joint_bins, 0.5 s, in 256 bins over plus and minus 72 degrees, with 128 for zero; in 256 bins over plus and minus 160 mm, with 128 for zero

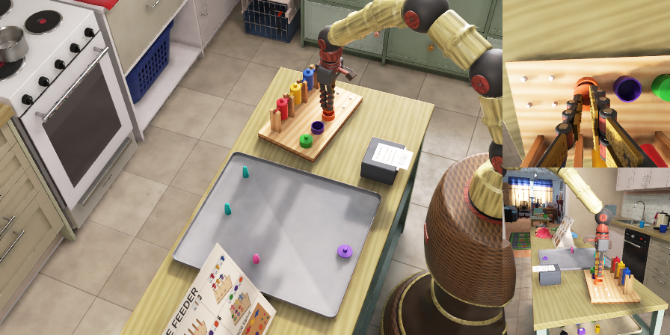R joints 46 31 31 74 0 44 -15, 484 -475 92, 0 0 -100, 52 85 0, 10. Torso joints 249. Base. Camera 557 1011 1580, 9 -63 -77, -100 -6 -7

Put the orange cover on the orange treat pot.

128 129 128 128 128 127 128 13 128 128 128 128
